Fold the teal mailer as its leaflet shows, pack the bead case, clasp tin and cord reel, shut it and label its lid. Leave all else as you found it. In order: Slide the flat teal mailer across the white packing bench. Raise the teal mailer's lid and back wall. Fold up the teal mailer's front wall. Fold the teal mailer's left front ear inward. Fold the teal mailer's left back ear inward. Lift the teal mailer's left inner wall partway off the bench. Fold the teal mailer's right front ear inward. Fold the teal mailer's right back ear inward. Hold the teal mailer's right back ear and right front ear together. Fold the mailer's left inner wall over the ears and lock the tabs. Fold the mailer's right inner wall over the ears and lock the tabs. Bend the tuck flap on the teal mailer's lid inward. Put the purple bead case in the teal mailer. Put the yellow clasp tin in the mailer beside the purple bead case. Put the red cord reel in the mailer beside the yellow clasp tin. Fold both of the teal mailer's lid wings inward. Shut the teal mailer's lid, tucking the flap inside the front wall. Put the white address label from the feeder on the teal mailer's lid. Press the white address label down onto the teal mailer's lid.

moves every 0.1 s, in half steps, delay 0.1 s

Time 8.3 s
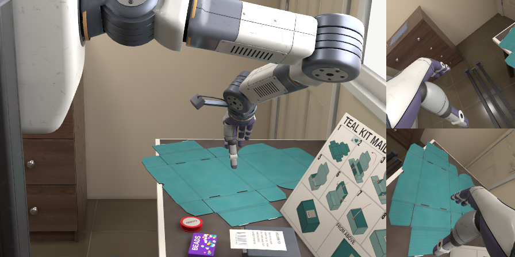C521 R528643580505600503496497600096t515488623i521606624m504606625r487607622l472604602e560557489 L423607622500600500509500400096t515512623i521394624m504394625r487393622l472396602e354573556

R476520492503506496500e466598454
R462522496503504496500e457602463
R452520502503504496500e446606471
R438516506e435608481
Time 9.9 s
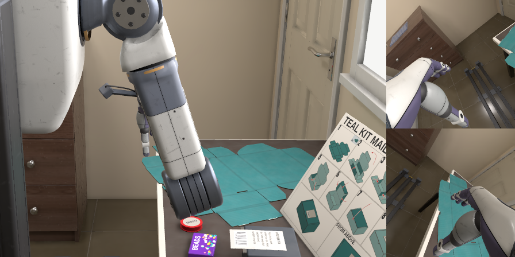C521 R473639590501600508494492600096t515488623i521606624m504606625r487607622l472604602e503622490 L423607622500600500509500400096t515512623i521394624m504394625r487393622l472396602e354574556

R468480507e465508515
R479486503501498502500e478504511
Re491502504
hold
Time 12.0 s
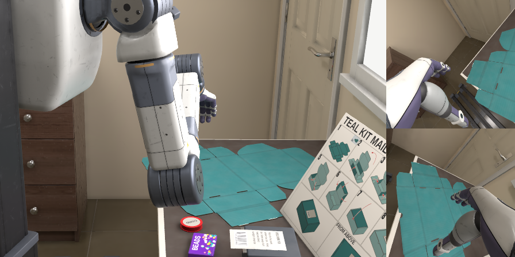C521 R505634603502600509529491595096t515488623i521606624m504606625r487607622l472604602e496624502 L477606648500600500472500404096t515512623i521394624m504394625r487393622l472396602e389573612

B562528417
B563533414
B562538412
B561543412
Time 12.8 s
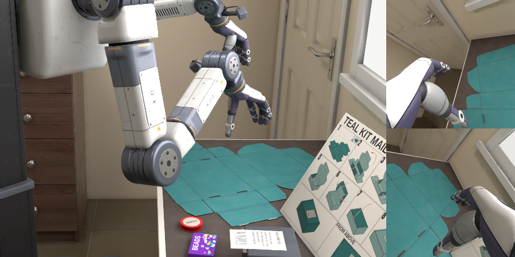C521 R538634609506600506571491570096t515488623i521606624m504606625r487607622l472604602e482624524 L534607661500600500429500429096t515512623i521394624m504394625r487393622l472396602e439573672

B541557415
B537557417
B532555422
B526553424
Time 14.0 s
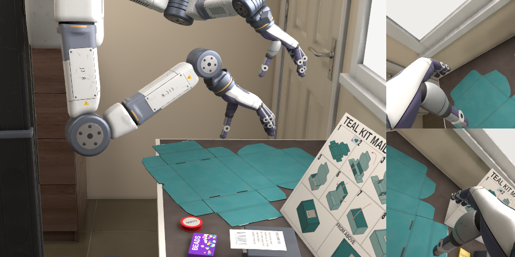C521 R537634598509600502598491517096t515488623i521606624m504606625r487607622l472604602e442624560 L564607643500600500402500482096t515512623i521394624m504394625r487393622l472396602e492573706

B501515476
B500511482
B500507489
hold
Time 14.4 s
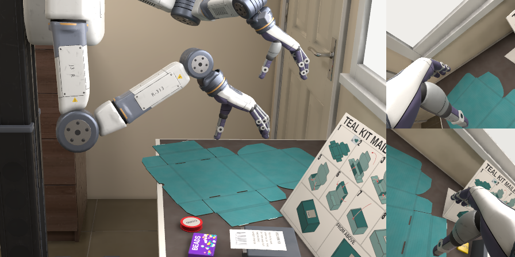C521 R533634595509600501599491510096t515488623i521606624m504606625r487607622l472604602e436624564 L564607638500600500401500490096t515512623i521394624m504394625r487393622l472396602e497573706

hold
hold
hold
hold
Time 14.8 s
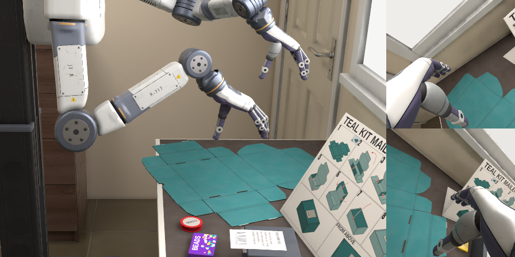C521 R533634595509600501599491509096t515488623i521606624m504606625r487607622l472604602e436624565 L564607637500600500400500491096t515512623i521394624m504394625r487393622l472396602e498574706

hold
R500502500 L500502500
R500512500e500512500 L500512500e500512500
R500530500e500530500 L500530500e500530500
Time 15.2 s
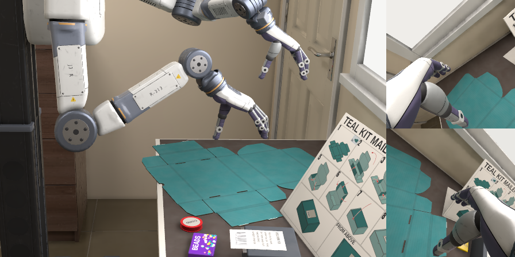C521 R533634595509600501599491509096t515488623i521606624m504606625r487607622l472604602e436624565 L564607637500600500400500491096t515512623i521394624m504394625r487393622l472396602e498574706

R500546500e498544501 L500546500e500544500
R500552500e496546500 L502552499e498548501
R500552500e496544500 L500552500e498548501
R500546500e500544500 L500546500e500544500
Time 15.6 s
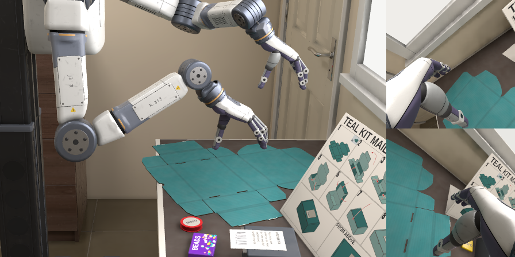C521 R533642595509600501599491509096t515488623i521606624m504606625r487607622l472604602e435632565 L564615637500600500400500491096t515512623i521394624m504394625r487393622l472396602e498581706

R500530500e506542499 L500530500e503538501
R500512500
hold
hold
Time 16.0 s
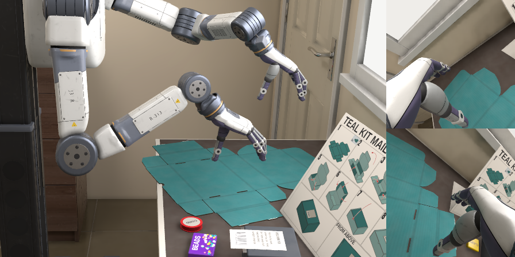C521 R533649595509600501599491509096t515488623i521606624m504606625r487607622l472604602e436640565 L564622637500600500400500491096t515512623i521394624m504394625r487393622l472396602e498589706

hold
hold
R515514499486496503500t500502501i500498501m500498500r500498500l500498501 L471524528499494503500t500498501i500502501m500502500r500502500l500502501
R532526498471490505500t500504501m500499500r500494500l500496502 L442548555498490505500t500496501m500501500r500506500l500504502
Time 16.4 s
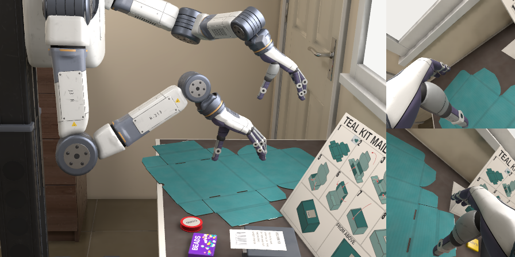C521 R533649595509600501599491509096t515488623i521606624m504606625r487607622l472604602e436639565 L564621637500600500400500491096t515512623i521394624m504394625r487393622l472396602e498588706

R539530498463488507500t500514503i500493502m500496500 L426562572497486508500t500486503i500507502m500504500
R539530498463488507500t500507501i500494501m500490500r500495500l500495503 L428558571497486508500t500493501i500506501m500505500r500505500l500505503
R538530497465488506500t500504500i500495500m500490500r500495500l500495503 L429558568498488510500t500496500i500505500m500505500r500505500
R538530495465488506500t500500499i500492499m500491500r500495500l501495503 L427558565498488510500t500500499i500503499m500505500r500505500l501505503e451532569
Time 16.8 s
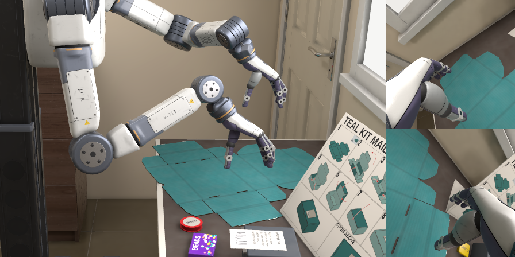C521 R540655593505598479598498517087t515498625i521599626m504601625r488600622l472600605e445638564 L551632649496600498402496482087t515502625i521401626m504398625r488399622l472400605e490597719

R538532497465488506500t500502499i500497499m500495500r500495500 L426558568498486510500t500498499i500503499m500505500r500505500l501503501e449528568
R537532498465488506500t500509500i500496500m500495500r500490500l500496501 L427558569498486510500t500497500i500505500m500505500r500505500l500504502e445524565
R532532498470488506500t500505500i500494500m500495500r500495500l500497501 L427560569498488510500t500495500i500506500m500505500r500505500l500503501
R528532497473490504500t500509500i500489500m500495500r500495500l500491502 L428558567499488507500t500495500i500506500m500510500r500505500l499504501
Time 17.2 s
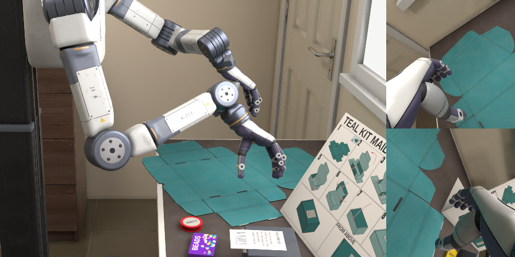C521 R549661591504588453596510526073t515503625i521592625m504591625r488590622l472593608e457635565 L533645665489599496405488472079t515500624i521407625m504405625r488407622l473408608e476605736

R521536498481492503500t500504500i500495500m500495500r500495500 L428556567499488507500i500505500m500505500r500505500l500504501
R515538499487494502500t500509500i500495500m500495500r500489500l500492501 L428556567498486510500t500496500i500506500m500505500r500505500l500506501
R509538500492498502500t500504500i500495500m500495500r500495500l500495500 L427560569498486510500t500496500i500506500m500505500r500505500l500504500
R504538500t500508500i500490500m500490500r500495500l500496500 L433560564499488507500t500490500i500505500m500511500r500505500l500505500
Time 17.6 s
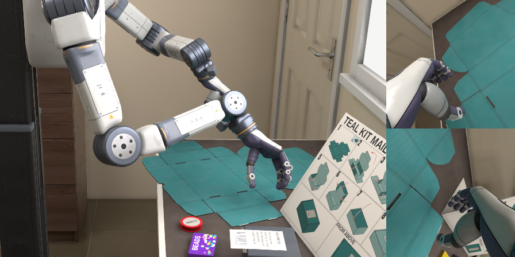C521 R553668591504582443595515529060t515509625i521584625m504585625r488584622l473584609e459634567 L520656677485599493408484465067t515495624i521413625m504412625r488412621l472413609e465607745

R500540500t500503500i500495500m500495500r500495500l500496500 L449568550498492505500t500491500i500505500m500505500r500505500l500504500e447500537
R500538500t500503500i500495500m500495500l500496500 L469570531500494504500t500492500i500505500m500505500r500505500l500505500e465504519
R500526500t500503500m500497500r500496500 L487568515t500497500i500505500m500505500r500505500l500504500e480510501
R502510499t500501500i500499500m500499500 L497558504t500497500i500505500r500505500l500504500
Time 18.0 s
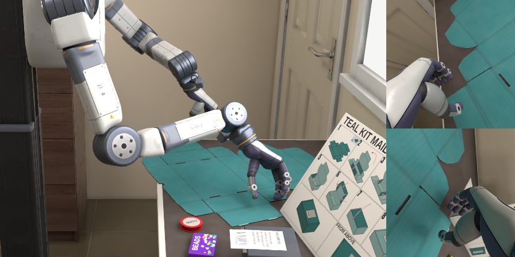C521 R553675591504581441595516529047t515515625i521576625m504578625r488577622l473579609e459635568 L509669687481598491411480459050t515485625i521420625m504420625r488419621l472419609e454608753

Rt500507499i500496499m500498499 L502536499t500499500i500501500m500501500r500505500
Rt500502500i500499500m500499500 Lt500491499i500504500m500502500
Rt500505499i500497500m500498500 Lt500498500i500502500
Rt500499500i500502500m500499500 Lt500495499i500504499m500503499
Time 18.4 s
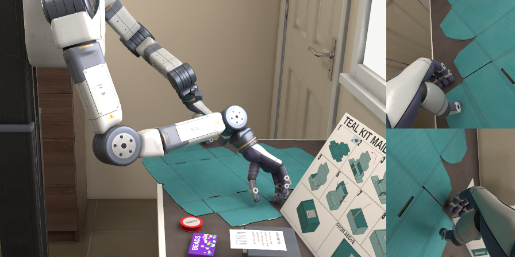C521 R553677591504581442595516529039t515520624i521573625m504575625r488575622l473577609e459635568 L509677688481598492411479458042t515481624i521424625m504424625r488425622l472423609e452610752

Lt500502500i501500500m500501500
R500502500i500502500 L500502500i500499500
R501506497 L500506500
R501508497m500501500 L499510498m500499500
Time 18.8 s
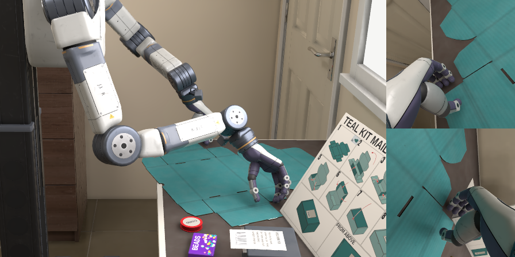C521 R553677591504581442595516529039t515520624i521574625m504574625r488575622l473577609e459635568 L509677688481598492411479458039t515480624i521426625m504426625r488425622l472423609e452610752

R499508498 L498510496
hold
hold
R493506499498498501500 L497504490498500501500
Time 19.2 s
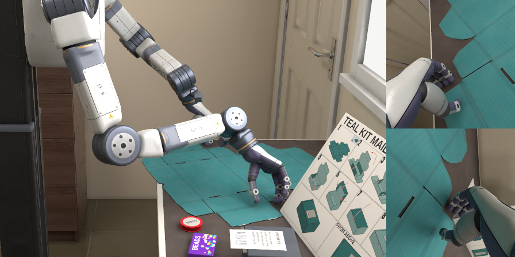C521 R553677591505581442595515529040t515519624i520574625m504575625r488575622l473577609e459635568 L509678687482598492411480458040t515480624i521426625m504425625r488425622l472423609e452611751

R487508502i501500501 L494504483i501500501
R480508510499500503500i501500501 L490504489498502501500
R474508515501504502500 L488504504499504503500
R463508525501506502500i502498500 L487504524499506503500
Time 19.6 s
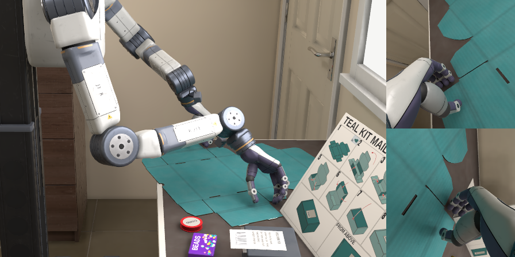C521 R552677591506581441595515529041t515519624i520576626m504575625r488575622l473577609e457635568 L508678686482598491411480459040t515480624i521425626m504425625r488425622l472423609e452611750

R455508531500508504500i502497500e485508505 L485506538499508503500
R441508534500512504500e486506498 L484506548501512502500
R432508529500514504500i503497500e473508500 L484504548501514502500
R424508517500516504500 L481504538501516502500i499498500
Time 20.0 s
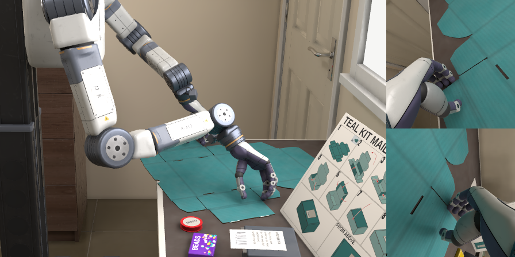C521 R544677596502581441596514524040t515519624i520575626m504575625r488575622l473577609e454637568 L506678691481598492409479464039t515480624i522428625m504425625r488425622l472423609e448608756

R422508505500516504500 L481504525501518502500i499497500
R421510494499518503500 L482504513501518502500
R421510485499518503500 L484504503501518502500i499498500
R421510481500518504500 L483504497501518502500
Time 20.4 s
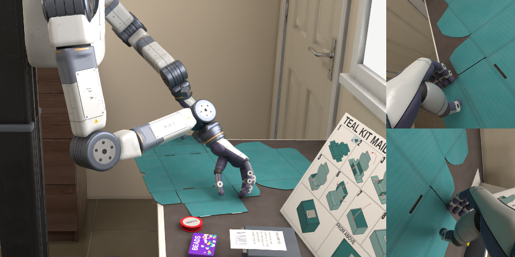C521 R529677598496581442598514513040t515519624i521574626m504575625r488575622l473577609e445639569 L502678697480598494405479475040t515480624i521425625m504425625r488425622l472423609e444603761

R423510480498518505500 L484506495499516503500
R432508484498516505500i501498499 L486506494499514503500
R442508486498512505500i501497499 L486506494499512503500i500502500m500501500
R452508488500510504500 L488506493501510502500i500503500
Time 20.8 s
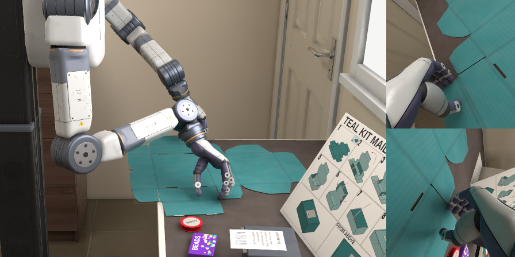C521 R515677595489581442599514501041t515519624i522575625m504575625r488575622l473577609e434640567 L500678697480598496403480485041t515480624i520423625m504425625r488425622l472423609e443601763

R459508489500510504500e475498490 L488506493501510502500
R472508494 Li501503500
Li501503500
hold
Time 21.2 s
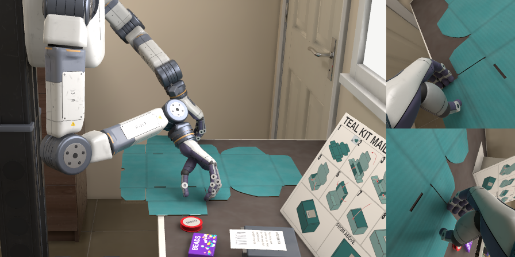C521 R507677593486581443599514496040t515519624i522575625m504575625r488575622l473577609e429639566 L498678696480598498402480491040t515480624i520425625m504426625r488425622l472423609e442601763

Ri500497500
Ri500497501
R492508497 L495504498
R489506496 L492502497
R489492496 L496488502m499499500
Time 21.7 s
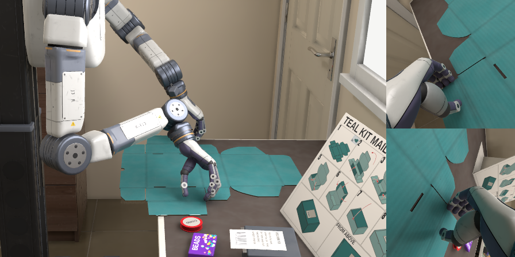C521 R507677593485581443599515495040t515519624i521575626m504575625r488575622l473577609e429639566 L498678696480598498402480491039t515480624i521426625m504426625r488425622l472423609e442601763

R496466497i501496500 L506462508499500503500
R496448502506492504500i500498500 L524446513491494504500
R485448510516478505500i500501499 L539450516479486508500i500499500e510460520
R469466515523464506500i499503499 L550466516467478514500t500501500i500498500m501500500
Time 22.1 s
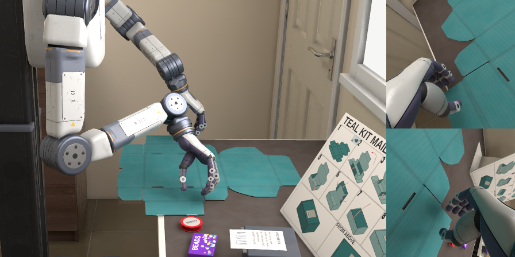C521 R506670593486582445599517500039t515519624i522571626m504575625r488575622l473577609e428639564 L500671697477597493403477490039t515480624i521427625m503425625r488425622l472423609e443596766

R460484518526458507500i499503500 L554482514461472517500
R455494518529456508500 L555492513457470517500
R455498518529456510500 L554498511457470517500
R455498518529456510500 L554500511457470517500r500499500l500499500
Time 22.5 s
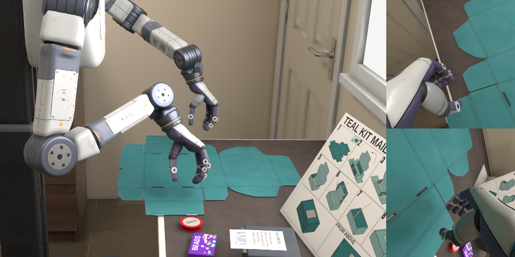C521 R499667597495590456594519528040t515519624i521575625m504575625r488575622l473577609e421636554 L510667699472590466409464481041t515481624i521425625m504425625r488425622l472423609e444593768

R455500518529456510500 L554502509457468517500
R457500517531456509500 L553502512457468517500i500499500m500499500
R456500515531456509500 L552502510457470517500
R456500515531456509500 L552502510457470517500
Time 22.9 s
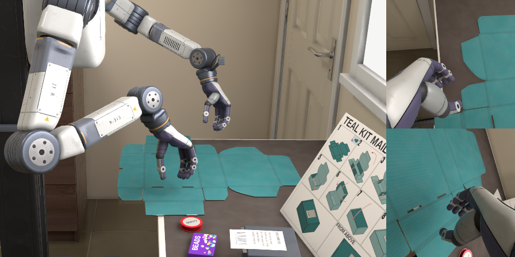C521 R489667602500597478576515563040t515519624i521575625m504575625r488575622l473577609e416625535 L522666700474568432420445476041t515481624i521425625m504425625r488424622l472422609e446595765

R457502517529456510500 L551504508457470517500
R458502519529456510500 L550504507457470517500t500501500
R458502519530456512500 L550504507457468517500
R459502516529456510500 L547502506458470519500r500499500l500499500
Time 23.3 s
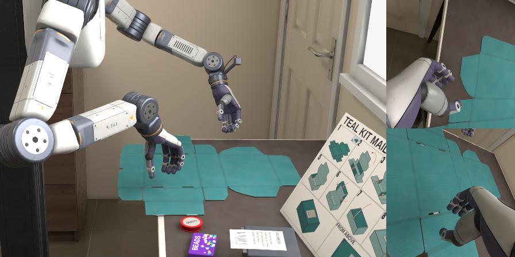C521 R481667606498600495555505583040t515519624i521575625m504575625r488575622l473577609e418616524 L532666701482545412431431479042t515481624i521424625m504424625r488424622l472422609e448600762

R461504515531456509500 L547504506458470519500
R461504515531456509500 L549504505457470517500
R461504517529456510500 L549504505457468517500
R461504517529456510500 L537504502467476514500
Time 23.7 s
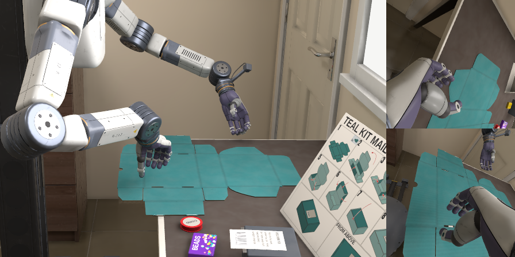C521 R471667610488598516523487596040t515519624i521575625m504575625r488575622l473577609e429605513 L544665702501511401446417491042t515482624i521424625m504424625r488423622l472421609e453610752

R460504518530456512500 L519502502484488508500
R460504518529456510500 L505500502496496502500
R459504520531456509500
R463514520529458508500
